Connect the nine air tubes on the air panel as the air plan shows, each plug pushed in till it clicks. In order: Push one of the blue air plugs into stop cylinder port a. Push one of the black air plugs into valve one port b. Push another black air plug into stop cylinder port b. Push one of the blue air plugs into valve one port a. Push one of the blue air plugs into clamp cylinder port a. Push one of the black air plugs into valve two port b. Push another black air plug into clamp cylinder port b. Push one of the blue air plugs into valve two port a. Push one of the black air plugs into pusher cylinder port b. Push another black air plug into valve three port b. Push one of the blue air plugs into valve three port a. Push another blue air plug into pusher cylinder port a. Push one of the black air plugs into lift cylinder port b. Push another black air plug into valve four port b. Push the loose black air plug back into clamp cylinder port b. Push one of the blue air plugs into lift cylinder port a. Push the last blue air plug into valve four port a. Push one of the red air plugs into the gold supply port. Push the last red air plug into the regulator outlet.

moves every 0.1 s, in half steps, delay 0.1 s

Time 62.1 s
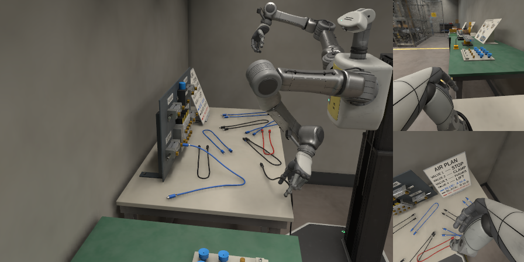C522 R590571755499566425449564557024t515530634i525571635m506570635r489571631e685549763 L579666529444583498496500600049t511494634i516404635m507453581r489457571e556565537

hold
hold
hold
hold
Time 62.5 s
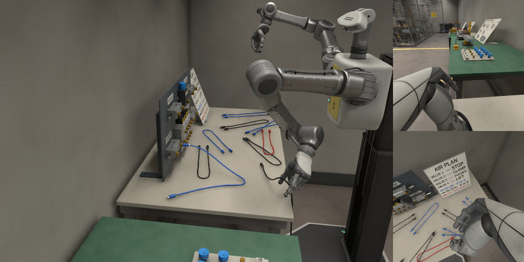C522 R590571755499566425449564557024t515530634i525571635m506570635r489571631e685549763 L579666529444583498496500600049t511494634i516404635m507453581r489457571e556565537

hold
hold
hold
hold
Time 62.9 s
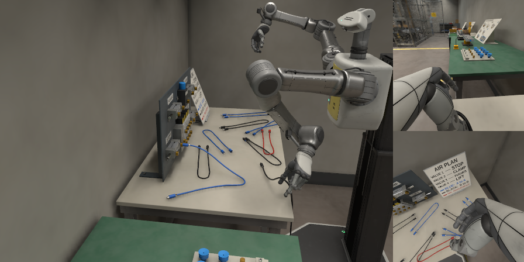C522 R590571755499566425449564557024t515530634i525571635m506570635r489571631e685549763 L579666529444583498496500600049t511494634i516404635m507453581r489457571e556565537

Lt500501500
hold
hold
hold
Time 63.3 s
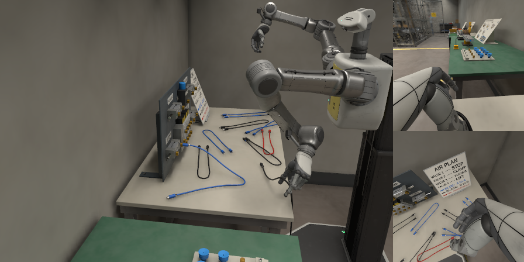C522 R590571755499566425449564557024t515530634i525571635m506570635r489571631e685549763 L579666529444583498496500600050t511494634i516404635m507453581r489457571e556565537

hold
hold
L499514496t500499500i500501500e504514481
L494528496t500498500i500502500e508530460
